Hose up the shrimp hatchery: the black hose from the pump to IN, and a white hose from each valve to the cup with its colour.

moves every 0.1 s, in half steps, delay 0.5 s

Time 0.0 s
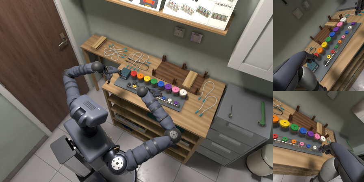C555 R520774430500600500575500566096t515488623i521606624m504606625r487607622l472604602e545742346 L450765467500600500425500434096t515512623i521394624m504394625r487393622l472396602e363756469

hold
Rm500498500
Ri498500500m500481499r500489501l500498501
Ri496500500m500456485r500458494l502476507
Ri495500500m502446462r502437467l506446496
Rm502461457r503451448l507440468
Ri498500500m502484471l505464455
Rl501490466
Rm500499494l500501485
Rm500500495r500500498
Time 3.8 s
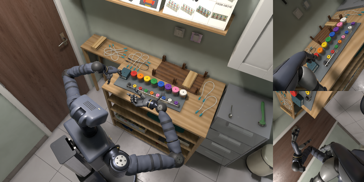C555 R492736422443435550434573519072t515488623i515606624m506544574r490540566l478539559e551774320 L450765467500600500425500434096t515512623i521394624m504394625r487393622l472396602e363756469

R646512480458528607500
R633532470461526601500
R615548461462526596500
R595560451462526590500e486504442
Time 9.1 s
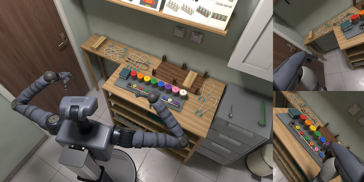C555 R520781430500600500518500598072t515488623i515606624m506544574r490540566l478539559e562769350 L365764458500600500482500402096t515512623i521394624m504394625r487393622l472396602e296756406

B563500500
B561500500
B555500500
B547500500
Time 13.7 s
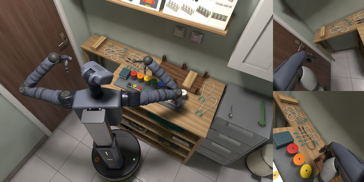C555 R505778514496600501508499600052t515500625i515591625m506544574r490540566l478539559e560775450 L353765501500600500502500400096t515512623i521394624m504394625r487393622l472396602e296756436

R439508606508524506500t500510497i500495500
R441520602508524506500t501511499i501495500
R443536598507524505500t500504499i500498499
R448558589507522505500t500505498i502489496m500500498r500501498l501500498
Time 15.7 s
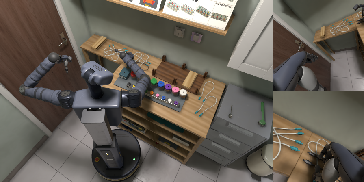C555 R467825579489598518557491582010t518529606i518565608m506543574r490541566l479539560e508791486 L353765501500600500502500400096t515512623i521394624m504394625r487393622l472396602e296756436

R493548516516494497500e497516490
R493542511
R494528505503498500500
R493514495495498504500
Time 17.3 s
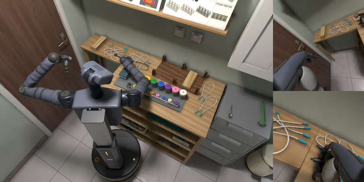C555 R462837580483596521553491584010t518529606i518565608m506543574r490541566l479539560e506796483 L353765501500600500502500400096t515512623i521394624m504394625r487393622l472396602e296756436

Rt500500499i500497499
Rt501507495i502492494m500500498r500500497l500500498
Rt501514491i503486490m500500497
Rt501516491i503485490m500500497r500500497l501500497
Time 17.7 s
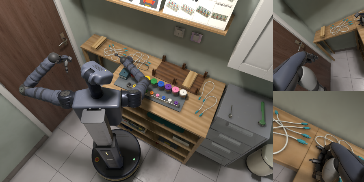C555 R464837580483596521553491584003t518533607i518559608m506543574r490541566l479539560e507796483 L353765501500600500502500400096t515512623i521394624m504394625r487393622l472396602e296756436

R500498500t501513494i502488494m500500497r500500497
R500486500501500502500t500508497i501492497m500500497l501501497
R502470499t500506498i501493498m500500497r500500497
R504448499504498507500t500507497i501493497m500500497r500500497l500500498
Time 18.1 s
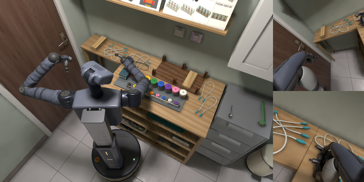C555 R464838580483596520553491584001t518534605i519557606m506543572r490541564l479539558e507796483 L353765501500600500502500400096t515512623i521394624m504394625r487393622l472396602e296756436

R510430500506496513500m500500497l500500498
R516418500508496519500m500500497r500501497l500500498e543482496
R520414502510494525500e548482492
R520414502513494528500m500501498r499501498l500501498e547486488
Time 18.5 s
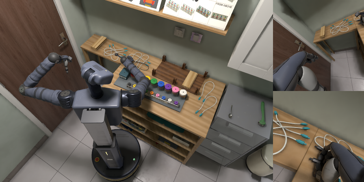C555 R464834580482596521553491584001t518534606i519558608m507544568r490540560l479540555e508796483 L353765501500600500502500400096t515512623i521394624m504394625r487393622l472396602e296756436

R523414502514494530500
R524414501512494531500
R524414498512494531500m500501499r500502499l500501499
R525416493514494533500
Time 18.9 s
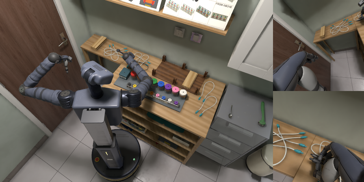C555 R467819580469592526552493585001t518534606i518558608m507544565r491541557l479540552e516793482 L353765501500600500502500400096t515512623i521394624m504394625r487393622l472396602e296756436

R527420483512492531500
R530426470511492530500t500508496i502491495
R531430459510494525500t500507497i501492496e550496467
R530440445506494521500t501508496i502491495
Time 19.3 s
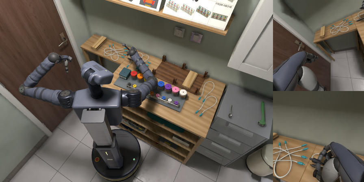C555 R471800581449580532549496587002t518534606i518558608m507545563r490542556l478541551e524791479 L353765501500600500502500400096t515512623i521394624m504394625r487393622l472396602e296755436

R528450433504492515500t500507497i501492496
R526462424503492510500t501509496i502491495
R525472420501494504500t501511494i503489493
R522472420500494503500t501512493i503487492
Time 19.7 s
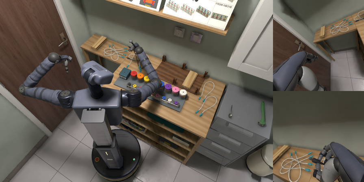C555 R477781573431562536545499589002t518534606i518557608m507545563r490543556l478542550e534790473 L353765501500600500502500400096t515512623i521394624m504394625r487393622l472396602e296756436

R521466421498494501500t501514492i500486491
R520454430499494498500t502516491i499485491
R518442439499494498500i503484490
R513428453500494500500
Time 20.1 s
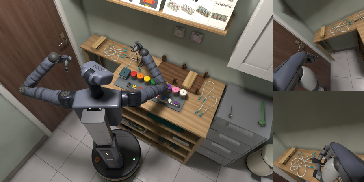C555 R482773557425557534541500591002t518534606i523557607m507545563r490543556l478542550e545790463 L353765501500600500502500400096t515512623i521394624m504394625r487393622l472396602e296756436

R509420464500494500500
R507414477
R504412486
R502410493500496500500
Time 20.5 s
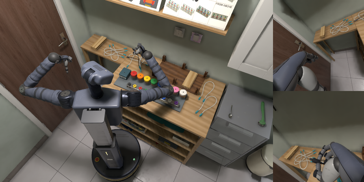C555 R486762543424557531538500593001t517535606i518557608m507545563r490543556l478542550e554785455 L353765501500600500502500400096t515512623i521394624m504394625r487393622l472396602e296756436

R500410497
R500410500
R500410500500498500500
R500410500
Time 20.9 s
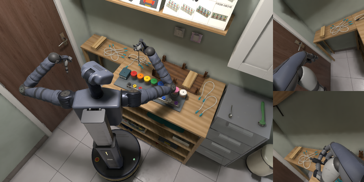C555 R487747538423557530536500593001t518535606i518557608m507545563r490543556l478542550e554777459 L353765501500600500502500400096t515512623i521394624m504394625r487393622l472396602e296756436

R500410500
R500410500500500500500
R499408498
R499408498
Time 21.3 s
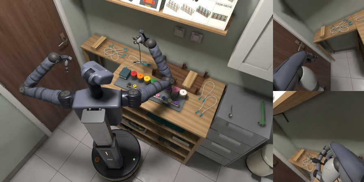C555 R487727538423557528534500594001t518535606i518557608m507545563r490543556l478542550e550766468 L353765501500600500502500400096t515512623i521394624m504394625r487393622l472396602e296756436

R500410500500500500500
R500412500
R500418500
R500430500
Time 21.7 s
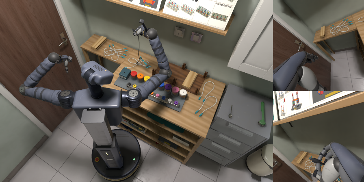C555 R487706538423557527533500594001t518535606i518557608m507545563r490543556l478542550e544753476 L353765501500600500502500400096t515512623i521394624m504394625r487393622l472396602e296756436

R500444500
R500464500
hold
Rt502512494i503488492
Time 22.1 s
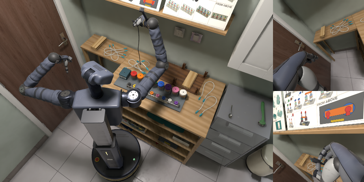C555 R487688538422557527533500594001t518535606i518557608m507545563r490543556l478542550e537737480 L353765501500600500502500400096t515512623i521394624m504394625r487393622l472396602e296756436

Rt501507497i502492495m500500499r500500499
Rt501506497i502493496
hold
hold
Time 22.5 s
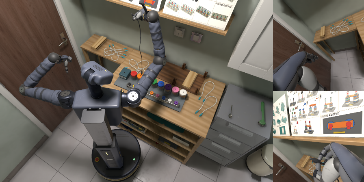C555 R487681538422557527533500594001t518535606i518557608m507545563r490543556l478542550e534730480 L353765501500600500502500400096t515512623i521394624m504394625r487393622l472396602e296756436

hold
hold
hold
hold
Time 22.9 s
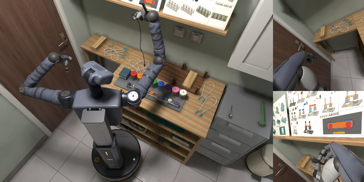C555 R487682538422557527533500594002t518534606i520557608m507545562r490543555l478542550e534731480 L353765501500600500502500400096t515512623i521394624m504394625r487393622l472396602e296756436

hold
hold
R499500498500498500500
hold
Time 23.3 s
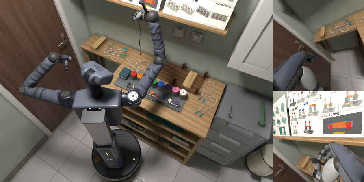C555 R487682538422557527533500594002t518534606i520557608m507545562r490543555l478542550e534731480 L353765501500600500502500400096t515512623i521394624m504394625r487393622l472396602e296756436

hold
hold
hold
R502498499
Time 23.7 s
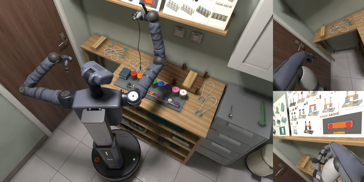C555 R487682538422557527532500595002t518534606i520557608m507545562r490543555l478542550e534731480 L353765501500600500502500400096t515512623i521394624m504394625r487393622l472396602e296756436

hold
hold
R500500500
hold
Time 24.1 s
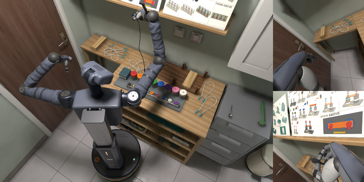C555 R487682538422557526532500595002t518534606i520557608m507545562r490543555l478542550e534731480 L353765501500600500502500400096t515512623i521394624m504394625r487393622l472396602e296756436

hold
hold
hold
hold
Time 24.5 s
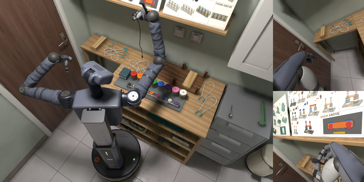C555 R487682538422557526532500595002t518534606i520557608m507545562r490543555l478542550e534731480 L353765501500600500502500400096t515512623i521394624m504394625r487393622l472396602e296756436

hold
hold
hold
hold
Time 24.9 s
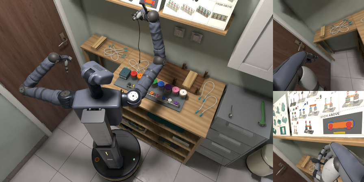C555 R487682538422557526532500595002t518534606i520557608m507545562r490543555l478542550e534731480 L353765501500600500502500400096t515512623i521394624m504394625r487393622l472396602e296756436

hold
hold
hold
hold
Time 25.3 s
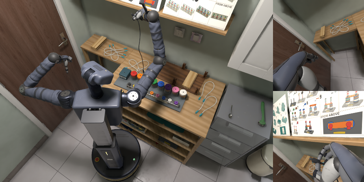C555 R487682538422557526532500595002t518534606i520557608m507545562r490543555l478542550e534731480 L353765501500600500502500400096t515512623i521394624m504394625r487393622l472396602e296756436

hold
hold
hold
hold
